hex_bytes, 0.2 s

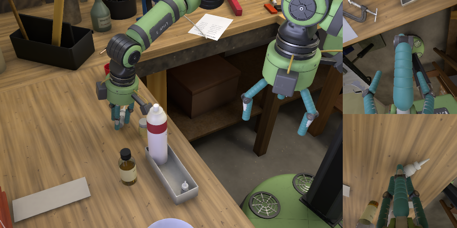R -145 646 676, -15 99 1, 16 1 99, 29. L 196 432 464, 0 100 0, -61 0 80, 102. Camera 677, 0 68 74, 100 0 0

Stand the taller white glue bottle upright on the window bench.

7EE8078257E57F985DBCE8007FF800800800800000
